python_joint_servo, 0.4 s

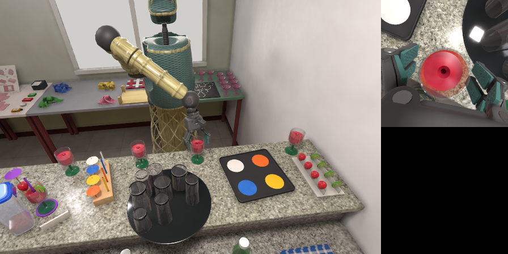R joints 130 8 48 100 -73 -44 65, 775 117 1215, 37 10 -92, 26 -97 0, 96. Torso joints 808. Base. Camera 1573 9 1954, -79 7 -61, 11 99 -2
arm.servo_j([2.275, 0.135, 0.836, 1.748, -1.274, -0.766, 1.127])
arm.gripper.move(0.096)
torso.move(0.808)
base.move(0.000, 0.000, 0.000)

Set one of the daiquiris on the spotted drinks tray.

arm.gripper.move(0.063)
